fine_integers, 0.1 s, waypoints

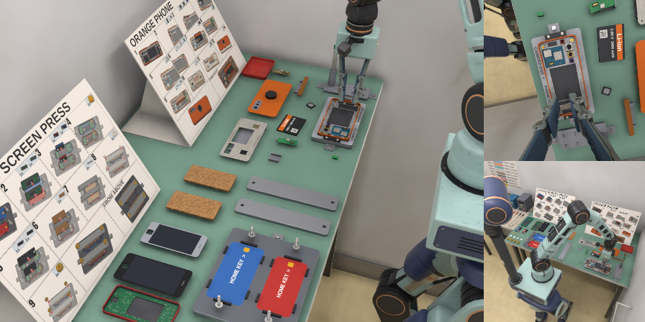R 345 -330 73, -1 1 -100, 100 6 -1, 21. Base. Camera 177 984 933, 25 -72 -64, -94 -34 2
34497,-32966,7332,-21475,-22771,-37,2115,0,0,0

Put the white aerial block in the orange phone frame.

34267,-35760,4579,-22204,-22254,-10,1653,-29,5,4
